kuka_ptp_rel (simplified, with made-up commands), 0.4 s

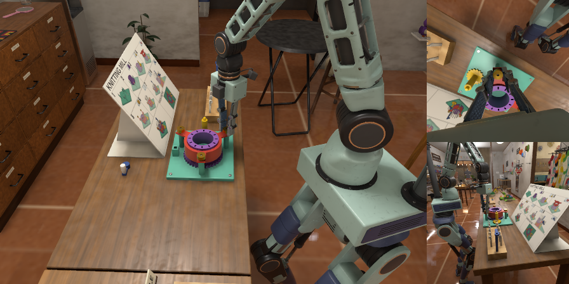R joints 28 19 -33 125 16 40 84, 236 -319 960, 0 0 -100, -42 91 0, 24. Torso joints 379. Base. Camera 532 463 1573, -24 -74 -63, -95 30 0

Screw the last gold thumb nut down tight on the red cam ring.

PTP_REL {A1 -6.50, A2 1.52, A3 -7.37, A4 0.00, A5 3.79, A6 0.86, A7 28.65}
GRIP(0.0)
